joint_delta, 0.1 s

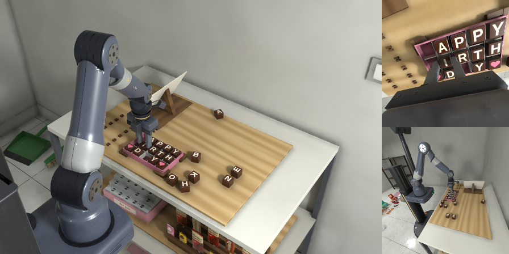R joints -16 37 100 0 43 17, 449 114 56, 0 0 -100, -2 -100 0, 33. Torso joints 520. Base. Camera -393 -717 1085, 62 46 -63, 59 -81 0

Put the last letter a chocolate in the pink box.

R514491463495540505510 B500500500
